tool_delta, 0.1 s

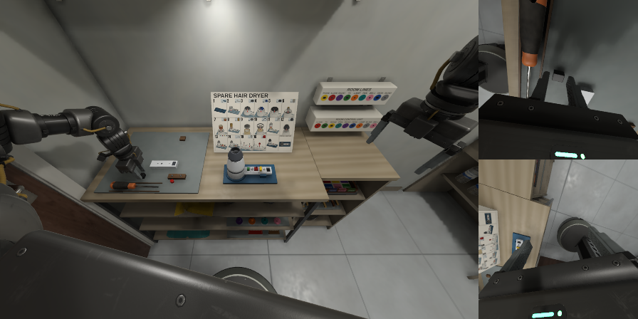R 396 301 281, 0 100 0, 52 0 -86, 110. L -451 602 435, 0 100 0, -1 0 100, 34. Base. Camera 642, 0 76 65, 100 0 0

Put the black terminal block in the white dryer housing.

R500500500 L500500508500500501500 B500500500
